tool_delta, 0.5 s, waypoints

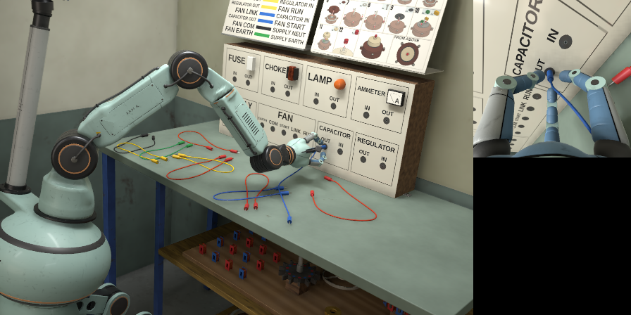R 301 544 1655, 71 7 70, -10 99 1, 26, tips 0 -21 146, 18 11 146, -18 11 146. Base. Camera 630, 2 34 94, 100 -7 0

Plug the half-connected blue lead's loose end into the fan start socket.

R514481412476490438501t500500500i500499500m500500500 B500500500
